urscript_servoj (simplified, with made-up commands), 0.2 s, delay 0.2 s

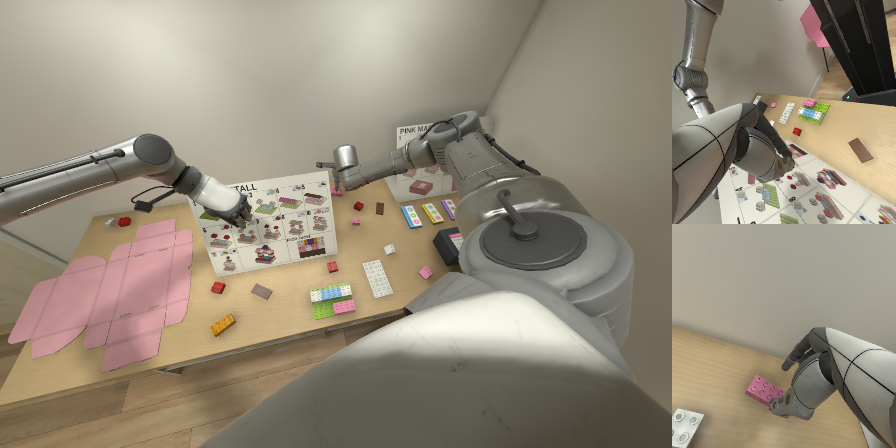R joints 57 58 -93 78 34 -45 108, 736 -441 67, 5 8 -100, 80 -60 0, 30, tips 13 19 134, 16 82 136, 7 47 80, -10 43 71. L joints 81 38 -77 98 120 -60 -78, 564 -29 253, 13 -15 -98, 74 67 -1, 0, tips 17 -42 133, 18 -55 135, 7 -48 73, -11 -45 65. Torso joints 822. Base. Head -33 52. Camera 120 -42 733, 51 -33 -79, -54 -84 0
right: servoj([0.9918, 1.0186, -1.6171, 1.3660, 0.5939, -0.7785, 1.8889])
right: rq_move(182)
right: set_thumb([0.013, 0.019, 0.134])
right: set_index([0.016, 0.082, 0.136])
right: set_middle([0.007, 0.047, 0.080])
right: set_ring([-0.010, 0.043, 0.071])
left: servoj([1.4149, 0.6717, -1.3525, 1.7044, 2.0937, -1.0483, -1.3544])
left: rq_move(255)
left: set_thumb([0.017, -0.042, 0.133])
left: set_index([0.018, -0.055, 0.135])
left: set_middle([0.007, -0.048, 0.073])
left: set_ring([-0.011, -0.045, 0.065])
set_torso([0.822])
set_base([0.000, 0.000, 0.0000])
set_head([-0.5688, 0.9125])

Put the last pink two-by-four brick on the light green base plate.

right: servoj([0.9590, 0.9758, -1.6071, 1.3121, 0.5568, -0.7676, 1.9135])
right: set_thumb([0.014, 0.019, 0.135])
right: set_middle([0.007, 0.047, 0.079])
left: set_thumb([0.018, -0.044, 0.133])
left: set_index([0.019, -0.052, 0.134])
left: set_ring([-0.011, -0.044, 0.064])
set_base([0.000, 0.000, 0.0002])
set_head([-0.5660, 0.9120])
